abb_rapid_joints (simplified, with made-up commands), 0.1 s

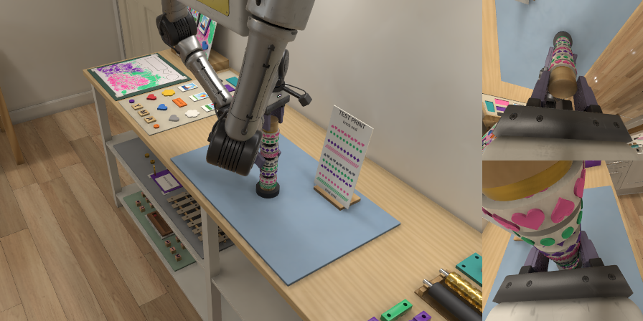R joints -14 32 -88 86 -9 12 -7, -106 -5 931, -11 91 -40, 99 12 0, 51. L joints 19 -2 -136 118 15 -104 -116, -106 -3 1057, 0 0 -100, 98 22 0, 42. Torso joints 759. Camera 592 902 1737, -45 -68 -58, -83 55 0
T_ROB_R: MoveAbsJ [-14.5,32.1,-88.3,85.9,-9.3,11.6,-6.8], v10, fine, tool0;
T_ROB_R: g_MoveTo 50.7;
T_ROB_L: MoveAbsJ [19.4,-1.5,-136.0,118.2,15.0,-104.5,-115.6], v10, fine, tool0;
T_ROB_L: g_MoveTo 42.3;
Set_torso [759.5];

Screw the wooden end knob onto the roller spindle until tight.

T_ROB_R: MoveAbsJ [-14.6,32.0,-88.1,85.8,-9.3,11.5,-7.0], v20, fine, tool0;
T_ROB_R: g_MoveTo 71.7;
T_ROB_L: MoveAbsJ [19.3,-1.5,-136.0,118.2,15.0,-104.5,-115.5], v10, fine, tool0;
T_ROB_L: g_MoveTo 62.4;
